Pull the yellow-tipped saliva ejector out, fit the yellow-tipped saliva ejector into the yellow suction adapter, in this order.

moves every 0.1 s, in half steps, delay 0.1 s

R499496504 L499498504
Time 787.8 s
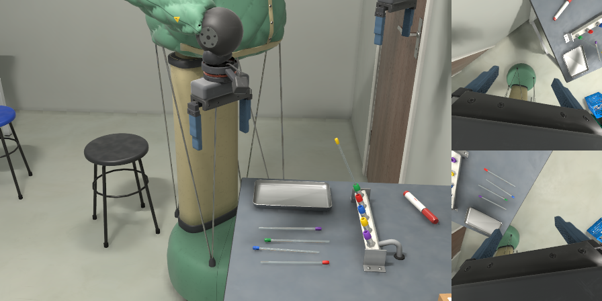C527 R500621493500600500422500437110e401517558 L613602601500600500422500437110e651472697

R499500504 L501502504
R499510504e517514490 L501512504e504526484
R499526504e517532490 L501526502e501542486
R499540504e517544490 L500540502e502554484
R500546502e519544488 L500548502e505556481
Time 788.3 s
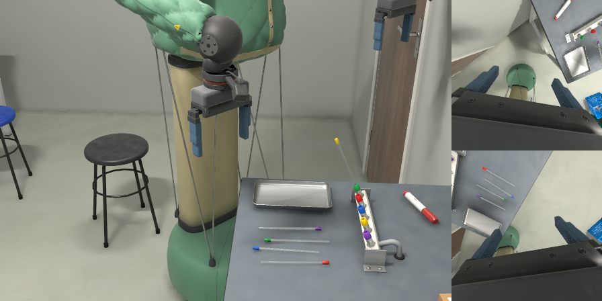C527 R500626493500600500422500437110e401520557 L613607601500600500422500437110e651476697

R501544502e519542488 L501546504e505554481
R501540504e517542490 L501542504e504552484
R499536504e516540492 L499538504e502550484
R499536504e516542492 L499538504e502552484
R499536504e517542490 L499538504e503552486
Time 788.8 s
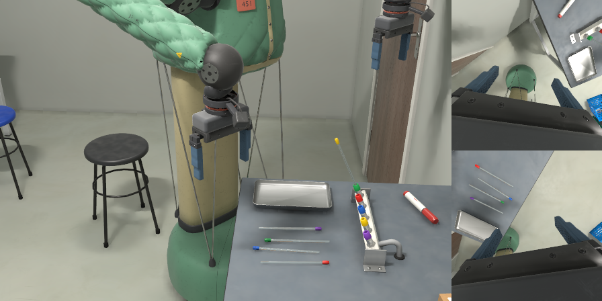C527 R500639493500600500422500437110e402532557 L613620601500600500422500437110e652488696

R499536504e516542492 L501538502e503552486
R500538502e514544491 L501540502e503554486
R500534502e514544491 L500536502e503552486
R499526504e514540493 L499528504e500546490
R499514504e514526493 L501516504e500534492
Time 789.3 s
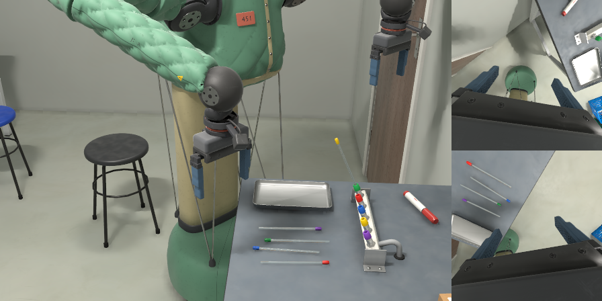C527 R500650493500600500422500437110e402543557 L613631601500600500422500437110e652499696

L501502504
hold
hold
hold
hold
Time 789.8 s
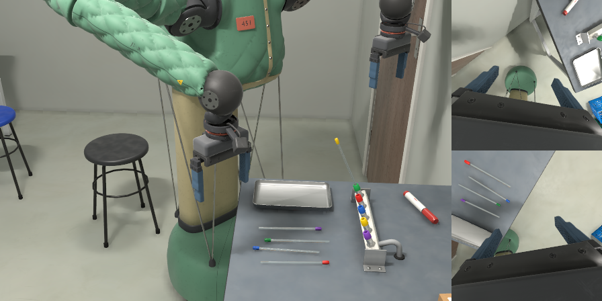C527 R500651493500600500422500437110e401547558 L613632601500600500422500437110e651502697

R512500511497500495489
R526502522494500490478
R541504534489500485500
R557508546484502480484
R569510557480502473500
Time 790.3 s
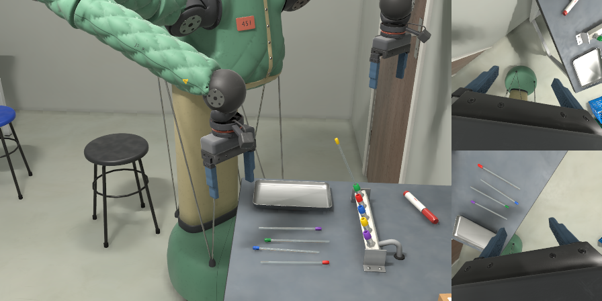C527 R507653498509599494422503437079e400548558 L613632601500600500422500437110e651502697

R579510568479500468489
R580510572477500468500
R582508573477502468490e511514486
R580506572479502468500e513524480
R579508574479500466489e518538475
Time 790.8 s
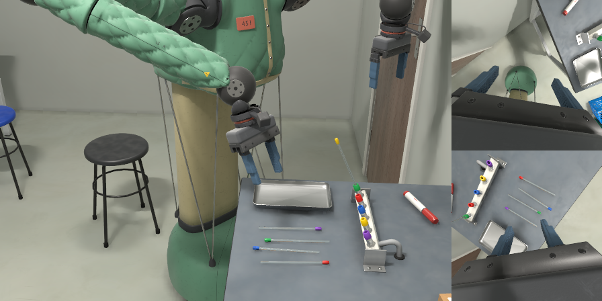C527 R528656516535590474423511437057e398550558 L613632601500600500422500437110e651502697

R576506571479500468500
R574506569479500468489e534542467
R575506565479500468500e554530461
R576508561478500470500e570526455
R579512558478500470500e590526449
